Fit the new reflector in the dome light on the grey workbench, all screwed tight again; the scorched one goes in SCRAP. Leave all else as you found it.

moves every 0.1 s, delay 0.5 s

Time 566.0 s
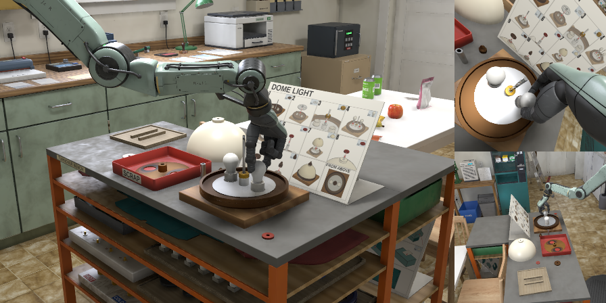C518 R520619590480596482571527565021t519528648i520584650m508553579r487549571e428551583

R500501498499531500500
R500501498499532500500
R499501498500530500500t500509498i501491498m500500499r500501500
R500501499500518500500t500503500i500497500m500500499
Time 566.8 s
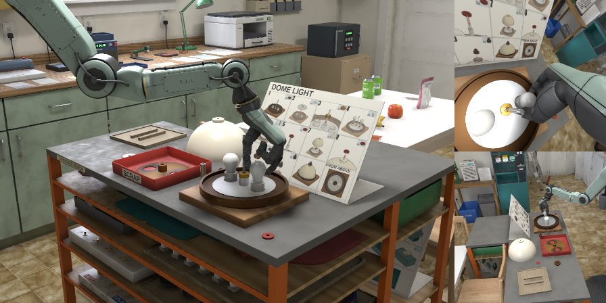C518 R521619590475597507593526475022t519528648i520584650m508554576r487551568e420557588

Rt500497500i500503500
Rt500492500i500508500m500499503r500499503
Ri500506500m500500507r500499506
Rt500495500m500498509r500497508
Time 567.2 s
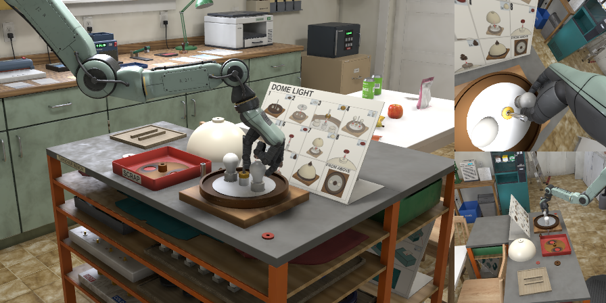C518 R521620590475597507592526472025t520526649i520586650m508554577r487550568e420557588

R500500500500498500500m500500507r500499507
R500500501500486500500m500500506r500500506
R500499501500474500500t500499500i500501500
R501499502501469500500t500499500i500502500
R500500502501469500500t500499500r500500501
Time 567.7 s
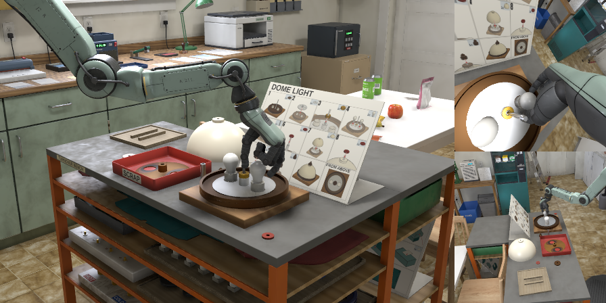C518 R521620590475597507592526472035t519519649i520593650m508553583r487549573e420557588

R499500502500469500500t500499500m500500501
R499500502500468500500
R500499502501468500500
R499500501501469500500
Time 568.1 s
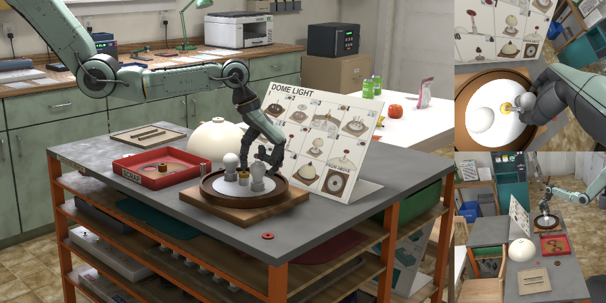C518 R521619590474597497596526510036t519518649i520594650m508553589r487549579e421557586

R499500501500469500500
R498500501500468500500
R498499501501468500500
R498500501501468500500t500501500i500499500
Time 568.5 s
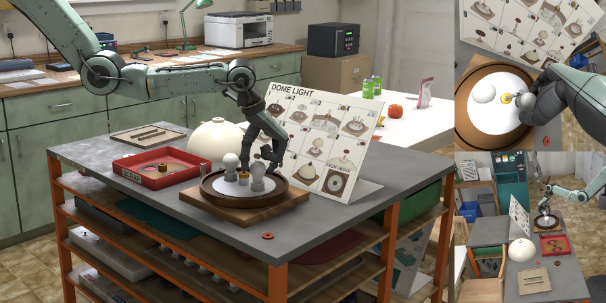C518 R521619590479597485580526554037t519517649i520595650m508553590r487549579e425553584

R498500501500469501500t500504500i500497500m500500499
R498499500500469501500t500502500i500499500m499500500
R498499500500468500500t500504500i500496500
R498500500500470500500t500506500i500494500
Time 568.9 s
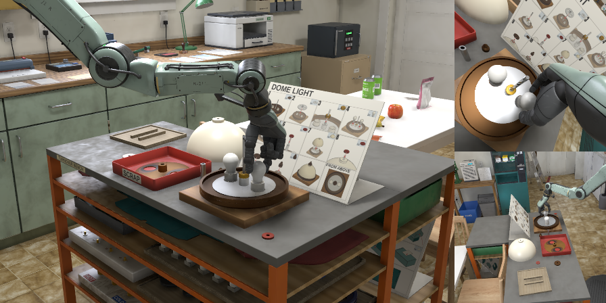C518 R520619590489597477544526586037t519517649i520595650m508553590r487549579e432548582

R499499501500482500500t500510500i500490500
R500499501t500506500i500493500m501500500
R499500500t500503499m501500499
R499500500500503501500t501507499i501494499m500500496r500500497
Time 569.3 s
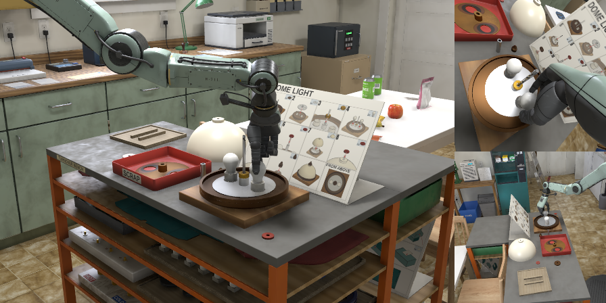C518 R520619590499597474504526596034t519520649i520593650m507553589r487549579e440539582

R501500500500514501500t501511498i501489498
R502500500500526500500m500500496r500500496
R502500500500531499500t501513498i501488498m500500496r500500497
R502500499500531499500m500500496r500500497
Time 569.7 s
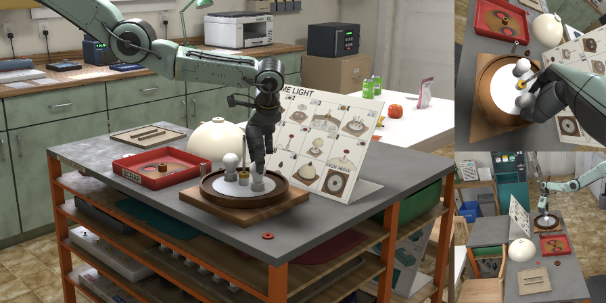C518 R520619590503597474489526596024t519526649i520586650m508552589r487549579e443535582

R502500499500531500500t502514497m500500496r500500497
R502501499500532500500t502513497i502487497m500500496r500501497
R502501499500532500500
R501501499500531499500m500500497r500501497
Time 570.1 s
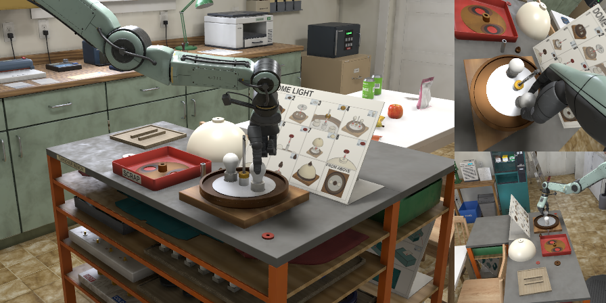C518 R520619591494597475520526594022t519527649i520584650m508553584r487549575e438542582

R501501498499531499500m500501497r500501497
R501500498499532500500
R501501498500532500500m500501498r500501498
R500501498500531500500
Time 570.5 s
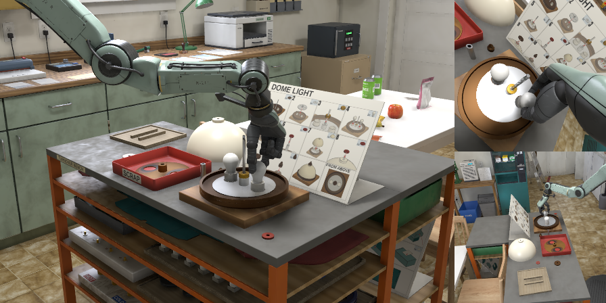C518 R520619590482597481563526573021t519528648i520584650m508553579r487549572e430549582

R500500498500531500500
R500501498499531500500
R500501498499531500500
R499500498500530500500t501510498i501491498
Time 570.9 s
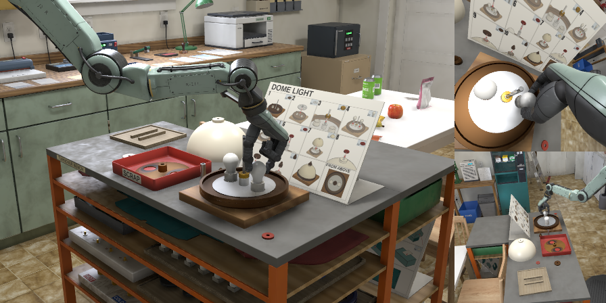C518 R521620590476597491590526535022t519528648i520584650m508554576r487551569e423555584

R499500499500519500500t500503500i500497500
R500501500499507500500t500499500i500499500
Ri500501500
R500500500500498500500t500499500
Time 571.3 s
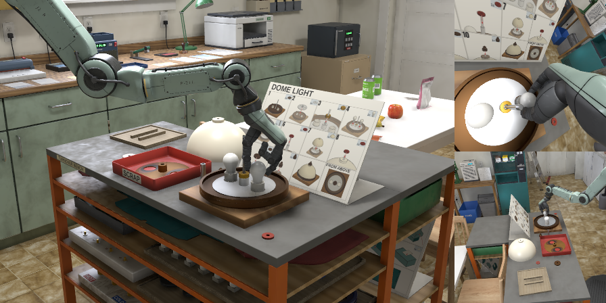C518 R521620590474597505595526483022t519528648i520584650m508554576r487551568e420557587

R500500501500486500500t500499500i500501500
R500500502500474500500i500501500
R500500502500469500500t500495500i500505500m500500501r500500501
R500499502500468500500t500492500i500508500m500499507r500498506
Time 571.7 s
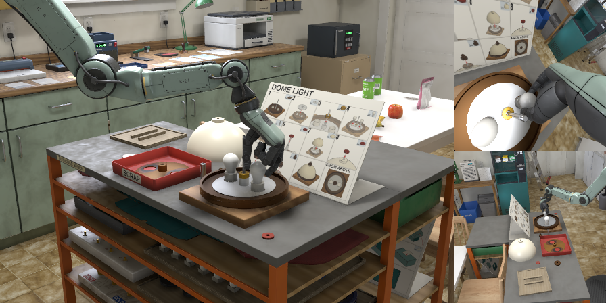C518 R521620590475597508592526472025t519526649i520586650m508554576r487551568e420557588

R500500502501468500500r500497508
R499500502501469500500m500500507r500498508
R499499501500469500500m500500507r500500506
R499500501500468500500m500500506r500500504
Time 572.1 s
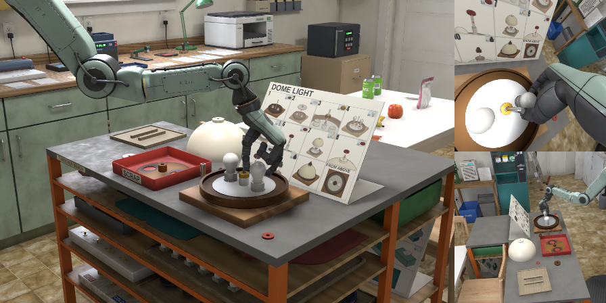C518 R521620590474597497596526510029t519524649i520589650m508554576r487551568e421557586

R499500501501468500500m500499505
R498500502501469500500
R499499501500469500500m500500501
R499499501500468500500t500501500i499499500
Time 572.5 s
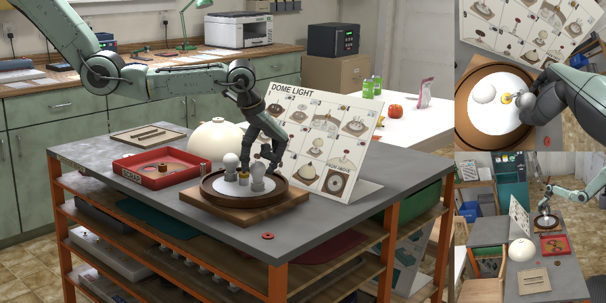C518 R520620590478597486583526549037t519518649i520594650m508553584r487548577e425554584

R498499501500468501500t501504500i500496500
R497500500500468501500t500501500i499499500
R498500500500469500500t500504500i500496500
R498499500500471500500t500506500i500494500
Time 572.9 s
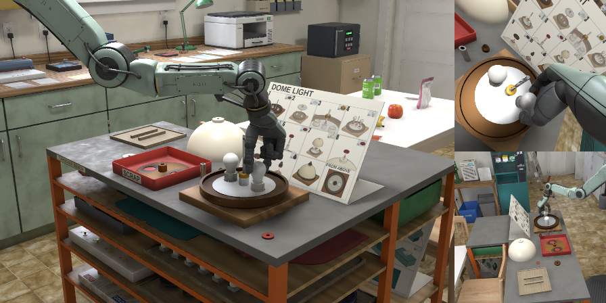C518 R520620590488597477545526586037t519518649i520594650m508552589r487548579e432548582

R499499500500482500500t500510500i501491500
Rt500503500i500497500
Rt500504499i500495499m500500499r500500499
R499500500500502501500t501507498i501491498m500500496r500500497
